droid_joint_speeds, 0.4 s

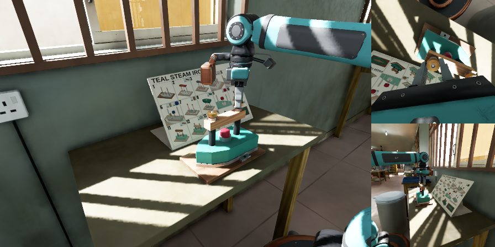R joints -23 -19 103 0 97 -22, 415 149 196, 0 0 -100, -71 70 0, 30. Camera -101 584 448, 82 -37 -44, -43 -90 -5

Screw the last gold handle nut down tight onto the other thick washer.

[0.00, 0.00, 0.00, 0.01, 0.00, 1.98, 1.00]
